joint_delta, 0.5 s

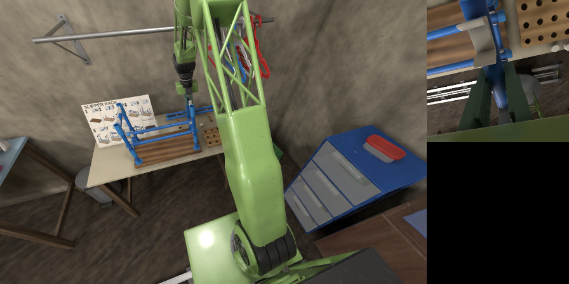R joints -3 34 108 1 38 3, 806 45 323, 0 1 -100, 0 -100 -1, 19. Torso joints 711. Base. Camera 14 169 890, 62 -22 -75, -33 -95 0

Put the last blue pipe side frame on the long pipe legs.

R500517510500472500481 B500500500
